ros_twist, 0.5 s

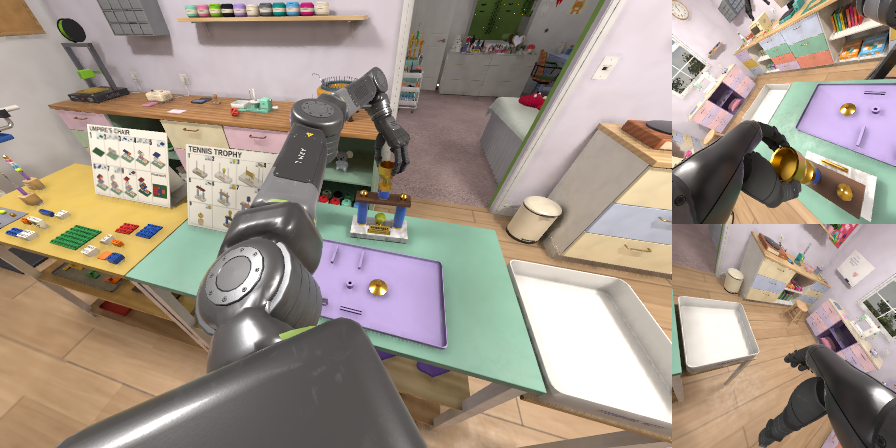R 457 -209 381, 0 0 -100, 100 0 0, 96, tips 15 -12 123, 21 106 124, 4 106 125, -13 107 122, -28 104 102. L 431 592 261, 0 0 -100, -28 96 0, 46, tips 17 -17 124, 24 -78 125, 6 -78 125, -10 -43 56, -22 -42 51. Base. Head 66 42. Camera 34 78 612, 29 67 -68, 91 -41 -1

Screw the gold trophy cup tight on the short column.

right_twist: {linear: {x: 0.000, y: 0.000, z: 0.000}, angular: {x: 0.00, y: 0.00, z: 0.00}}
right_gripper: {position: 0.096}
right_thumb: {thumb_x: 0.000, thumb_y: 0.000, thumb_z: 0.000}
right_index: {index_x: 0.000, index_y: 0.000, index_z: 0.000}
right_middle: {middle_x: 0.000, middle_y: 0.000, middle_z: 0.000}
right_ring: {ring_x: 0.000, ring_y: 0.000, ring_z: 0.000}
right_little: {little_x: 0.000, little_y: 0.000, little_z: 0.000}
left_twist: {linear: {x: -0.003, y: 0.000, z: 0.000}, angular: {x: 0.00, y: 0.01, z: 0.37}}
left_gripper: {position: 0.046}
left_thumb: {thumb_x: 0.000, thumb_y: 0.055, thumb_z: 0.013}
left_index: {index_x: 0.004, index_y: -0.031, index_z: 0.005}
left_middle: {middle_x: 0.000, middle_y: -0.028, middle_z: 0.007}
left_ring: {ring_x: 0.000, ring_y: 0.000, ring_z: 0.000}
left_little: {little_x: 0.000, little_y: 0.000, little_z: 0.000}
cmd_vel: {linear: {x: 0.000, y: 0.000}, angular: {z: 0.000}}
head: {pan: 0.00, tilt: 0.00}
